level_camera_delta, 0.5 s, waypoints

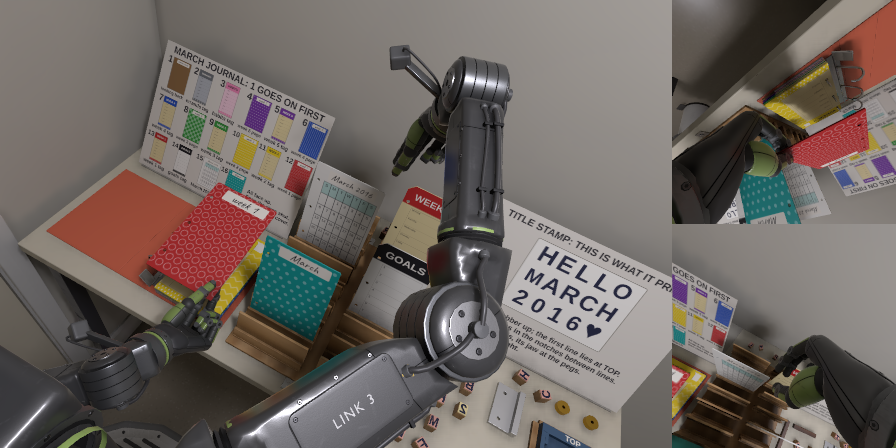R 205 484 534, -27 96 -12, 42 23 88, 15, tips 15 32 124, 24 62 126, 6 62 125, -10 40 66, -22 39 59. L -89 707 389, 45 -16 88, -18 -98 -8, 0, tips 14 -41 124, 23 -50 126, 7 -52 124, -10 -43 56, -22 -42 51. Base. Camera 824, 15 77 62, 98 -19 0

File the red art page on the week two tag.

R592542512506499486501t500500500m500500500r500501500l500500498 L504542500478501502500t507463479i494520490m498515491r500500500l500500500 B500500500
